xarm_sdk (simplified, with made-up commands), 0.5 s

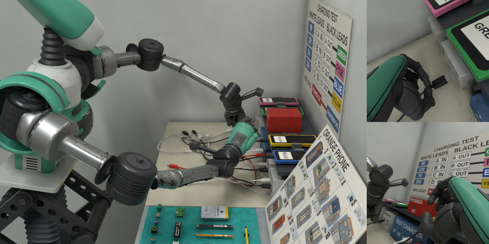R 585 160 151, 24 89 -38, 43 26 87, 6, tips 17 31 106, 18 62 108, 6 43 74, -10 40 66, -21 39 60. L 599 447 32, 25 -3 -97, 6 -100 4, 0, tips 17 -38 107, 20 -52 109, 7 -45 62, -10 -43 55, -22 -42 50. Base. Camera 503 -1185 714, -8 93 -36, 100 8 -2
right.set_servo_cartesian([585.0, 159.6, 150.7, 113.8, -19.0, 157.0])
right.set_gripper_position(56)
right.move_thumb(17.5, 31.4, 106.4)
right.move_index(18.4, 62.3, 107.7)
right.move_middle(6.3, 43.3, 74.3)
right.move_ring(-9.6, 40.2, 66.4)
right.move_little(-20.8, 39.1, 59.7)
left.set_servo_cartesian([599.2, 446.8, 32.4, 177.6, -14.4, 3.9])
left.set_gripper_position(0)
left.move_thumb(17.2, -38.2, 107.1)
left.move_index(19.7, -51.9, 109.0)
left.move_middle(6.9, -45.0, 61.8)
left.move_ring(-10.1, -43.1, 55.0)
left.move_little(-22.2, -42.4, 50.4)
base.move(0.0, 0.0, 0.0)

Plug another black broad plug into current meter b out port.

right.set_servo_cartesian([584.8, 159.8, 150.6, 113.8, -19.0, 157.1])
right.set_gripper_position(58)
right.move_index(18.3, 62.4, 107.7)
right.move_middle(6.2, 43.4, 74.9)
right.move_ring(-9.7, 39.5, 66.0)
right.move_little(-20.6, 39.1, 59.7)
left.set_servo_cartesian([609.3, 445.7, 32.1, 177.6, -12.3, 3.6])
left.move_thumb(18.7, -49.4, 100.4)
left.move_index(21.5, -40.9, 101.3)
left.move_middle(6.9, -44.8, 62.4)
left.move_ring(-10.6, -42.7, 55.5)
left.move_little(-21.7, -42.2, 50.8)
base.move(-0.1, 0.0, 0.0)
